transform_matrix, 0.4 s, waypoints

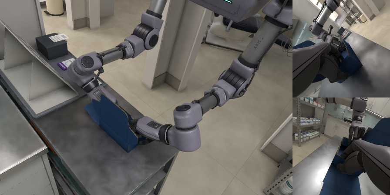R 417 -81 24, -25 21 -94, -1 97 22, 0, tips 15 41 123, 21 53 126, 5 54 125, -12 43 55, -28 40 50. L 430 72 42, 23 -33 -92, 0 94 -34, 39, tips 15 -21 124, 23 -77 126, 5 -73 125, -11 -40 66, -27 -38 59. Base. Camera 815 372 697, -58 -45 -68, -71 69 15
right matrix: -0.967 -0.013 -0.254 0.417 -0.069 0.975 0.213 -0.081 0.244 0.224 -0.943 0.024; gripper: 0.000; thumb: 0.015 0.041 0.123; index: 0.021 0.053 0.126; middle: 0.005 0.054 0.125; ring: -0.012 0.043 0.055; little: -0.028 0.040 0.050
left matrix: -0.973 0.004 0.230 0.430 -0.074 0.942 -0.327 0.072 -0.218 -0.335 -0.917 0.042; gripper: 0.039; thumb: 0.015 -0.021 0.124; index: 0.023 -0.077 0.126; middle: 0.005 -0.073 0.125; ring: -0.011 -0.040 0.066; little: -0.027 -0.038 0.059
base: 0.000 0.000 0.000

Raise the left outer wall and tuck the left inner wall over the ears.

right matrix: -0.964 -0.008 -0.267 0.414 -0.067 0.974 0.215 -0.081 0.258 0.225 -0.939 0.018; thumb: 0.016 0.051 0.119; index: 0.020 0.045 0.122; middle: 0.005 0.047 0.122; little: -0.028 0.040 0.051
left matrix: -0.982 -0.036 0.184 0.427 -0.068 0.983 -0.169 0.077 -0.175 -0.179 -0.968 0.030; gripper: 0.038; index: 0.023 -0.073 0.126; middle: 0.005 -0.073 0.126; ring: -0.012 -0.041 0.066
